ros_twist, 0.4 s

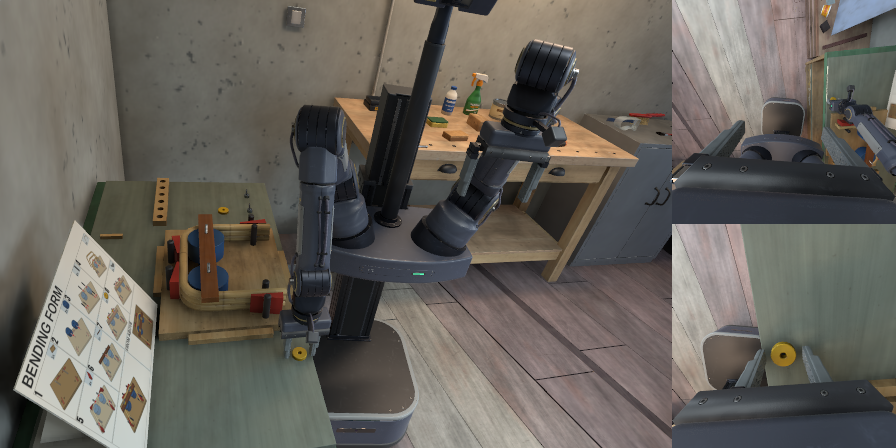R 399 -271 758, -1 0 -100, 17 -98 0, 52. L 446 21 1259, 0 0 -100, 0 -100 0, 110. Base. Camera 1125 -388 1601, -83 16 -54, 9 98 16

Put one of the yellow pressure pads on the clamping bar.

right_twist: {linear: {x: 0.000, y: 0.000, z: -0.003}, angular: {x: -0.01, y: 0.00, z: 0.00}}
right_gripper: {position: 0.001}
left_twist: {linear: {x: 0.000, y: 0.000, z: 0.000}, angular: {x: 0.00, y: 0.00, z: 0.00}}
left_gripper: {position: 0.110}
cmd_vel: {linear: {x: 0.000, y: 0.000}, angular: {z: 0.000}}
